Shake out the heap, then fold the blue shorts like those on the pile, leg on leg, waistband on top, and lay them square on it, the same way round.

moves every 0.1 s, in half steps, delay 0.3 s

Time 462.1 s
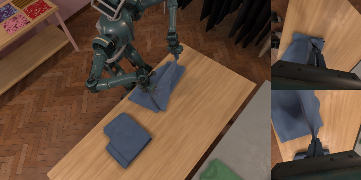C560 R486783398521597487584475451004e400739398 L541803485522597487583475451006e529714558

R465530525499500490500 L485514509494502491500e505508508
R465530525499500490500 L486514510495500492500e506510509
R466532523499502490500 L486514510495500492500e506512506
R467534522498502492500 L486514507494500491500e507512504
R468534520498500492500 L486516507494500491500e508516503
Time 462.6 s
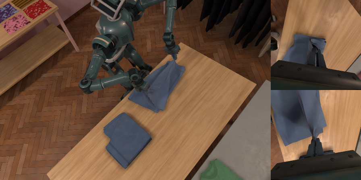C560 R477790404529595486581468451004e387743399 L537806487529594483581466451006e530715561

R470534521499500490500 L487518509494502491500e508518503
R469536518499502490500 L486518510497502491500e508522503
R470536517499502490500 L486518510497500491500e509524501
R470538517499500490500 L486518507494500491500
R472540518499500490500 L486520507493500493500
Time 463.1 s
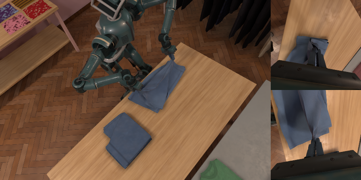C560 R468800410537591484577460451004e374747404 L534810490537590477577457453006e532719562

R473542516499502490500 L486522507495500492500
R475542513499502490500 L487524509495500492500
R476538511501500491500 L490522508495500492500
R479534510501500491500 L490518508497500493500
R484526506 L492514505499500494500
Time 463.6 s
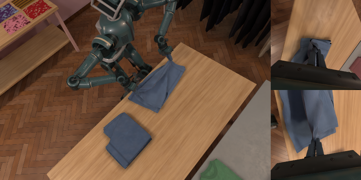C560 R460811414546587483572452450004e363748410 L530816492544586473573448455006e534725561

R491518503499500497500 L493510503498500496500
R494508501
R497502501 L499502502
hold
hold
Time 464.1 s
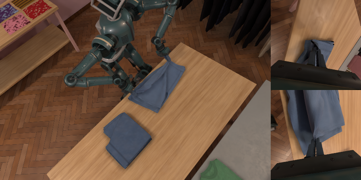C560 R455819417551584483569448450004e358748414 L527820493549582470570443457006e535730559

hold
hold
R501500498
hold
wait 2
R502488497 L503494499
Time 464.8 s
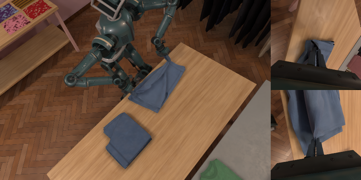C560 R455820417551584483569448450004e358748414 L527820493549582470570443457006e535730559

R506476494499500502500 L507486497501498503500
R509466494500500504500 L509476494503498507500e494472506
R513456491500500507500 L513470491504500505500
R518446488500500507500 L515466491506500506500
R524442485500500507500 L519462489506500509500
R527442484501500510500 L520462487505500508500
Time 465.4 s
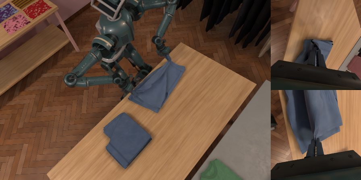C560 R456815416550585483570449450004e358748414 L529817493547583471571445457006e534727560

R526444481501500510500 L521464485505500508500
R530446479499500509500 L524466485506500509500
R534448477499500509500 L524466485506500509500
R536450473500500512500 L525468483503500509500
R539450473500500512500 L528468482503500509500
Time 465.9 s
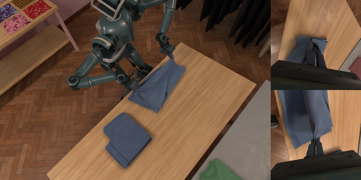C560 R463799412542589484574456450004e365747409 L533808489541588475575452454006e532719563

R543452470499500509500 L528470482506500509500
R544456469499500509500 L529472481506500509500
R545462467498500511500e565476485 L530476479506500509500
R545470467498500511500 L532482480506500509500
R546476465501500510500 L533486478505500508500
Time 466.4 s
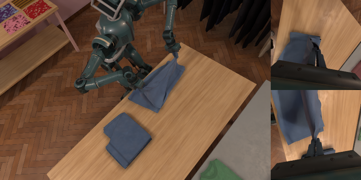C560 R473785405533593484578463450004e381745401 L540798485532593480579462452006e531717564

R548482466503500509500 L533488478505500508500
R549486465506500509500 L534490477506500509500
R550486463506500509500 L537490476506500509500
R553486463503500509500 L540492475506498509500
R553488463503502509500 L540492475507498507500
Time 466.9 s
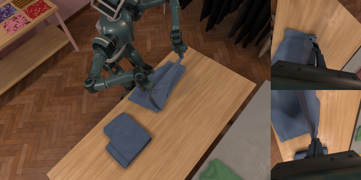C560 R486777396524596485582472450004e399739398 L549793479523596485582472450006e532720559

R549492465505502508500 L536496478506500506500
R542496468503500507500 L530498479503500507500
R532498476501500506500 L525498483504500505500
R521498482 L518498490503500502500
R509500489501500503500 L508498495
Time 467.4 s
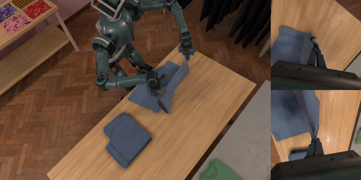C560 R500774386515598491584482448004e419736399 L559791472515598491584483449006e530726549

R502500497 L503500499
R500498500500500500500
hold
hold
hold
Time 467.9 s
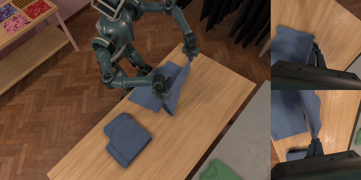C560 R506774382512599492584486448004e427735401 L563791469512599493585486449006e529729543

hold
hold
hold
hold
hold
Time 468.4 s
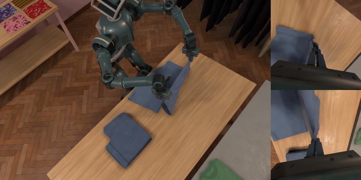C560 R506774382513599492584485448004e427735401 L563791469512599493585486449006e529729543

hold
hold
hold
hold
hold
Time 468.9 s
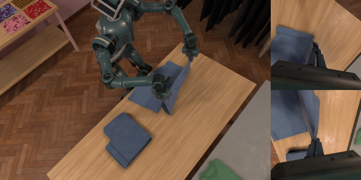C560 R506774382513599492584485448004e427735401 L563791469512599493585486449006e529729543

hold
hold
hold
R492500505498500499500 L495500504
R482500512 L487500509498500499500
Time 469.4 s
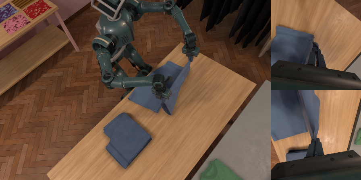C560 R506774382513599492584485448004e427735401 L563791469512599493585486449006e529729543

R474498519498500496500e460496491 L480498513496500495500e506478528
R466498523497500493500 L476498515497500493500e504472531
R458500528497500493500 L471500519497500493500
R455502533497500493500 L469502523495500492500
R455500533495500492500 L467502522495500492500
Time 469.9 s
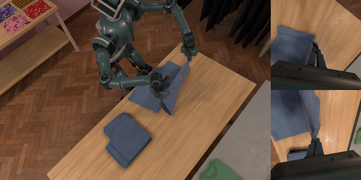C560 R502774384514599491584483448004e422735400 L560791471514599491584484449006e530727547

R455500533495500492500 L467500522495500492500
R453502532495500492500 L468502520495502492500
R454504530497498491500 L470504521495502492500
R456510531499498490500 L470508521495500492500
R457518530499500490500 L470514521495500492500
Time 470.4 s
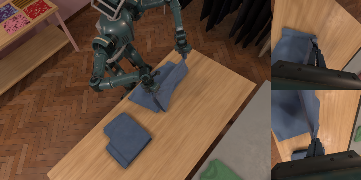C560 R491774393522597486582474449004e405737398 L552791477522597487583475450006e531720556

R457526530499500490500 L471518519495500492500
R460530529499500490500 L473520520494500491500
R461532527498500489500 L474522519494500491500e496490509
R462536526498500489500 L475524517495500492500e496490502
R464538522499500490500 L475524517495500492500
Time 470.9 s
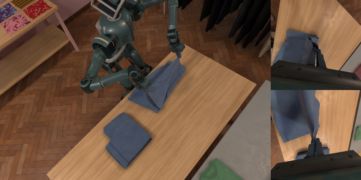C560 R478778401531594484580465450004e389742399 L544794482529594482580466451006e531716562

R467538522500500493500 L476526515495500492500
R469540523500500493500 L478528516495500492500
R469544523500502493500 L479528515495500492500
R471546519499502490500 L480528513495500492500
R474546519499500490500 L482532512495500492500
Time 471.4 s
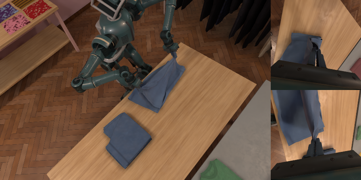C560 R468788408540590482576457451004e373746404 L537801487537590477577456453006e531715564

R478548516500500493500 L485532512495498492500
R481550514500500493500e473508520 L486532510495498492500e504518486
R481552511502500494500 L488534511496500495500
R484552511502500494500 L489534510498500496500e510536495
R485554509502500497500 L490536508498500496500e517550504
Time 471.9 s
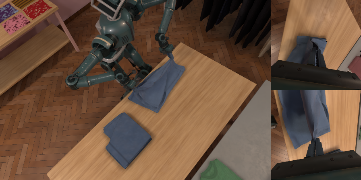C560 R461801413546587482572451450004e362747411 L532809490544586473573448456006e532719562

R487554509502500497500 L494536506496500495500
R490550505502502497500 L497532505
R492544505502502497500 L495528504498500496500
R495534504502500497500 L498524503
R496522502 L498516503499500497500
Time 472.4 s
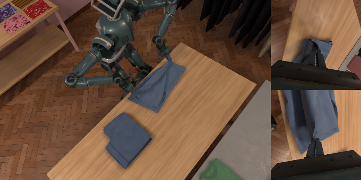C560 R457816416550585483569448450004e358748414 L529819493548582470571443457006e535730560

R497510501 L499508502
hold
hold
R501500498
hold
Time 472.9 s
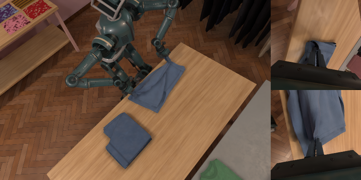C560 R455825417552584484568448449004e359748413 L528825493550581469569441458006e535735559

hold
R500498500500500500512
R500496500500500500523
R500494500
R498492499500500500520
R493488500502500504500
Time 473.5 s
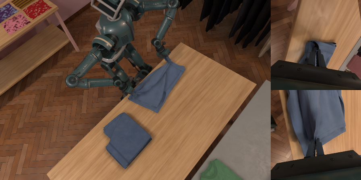C560 R455825417552584484568448449010e359748413 L528825493550581469569441458006e535735559

R486484503505498508500
R479476503509496513500
R477468502512496518505
R483462501512498522500
R489458498509498527500
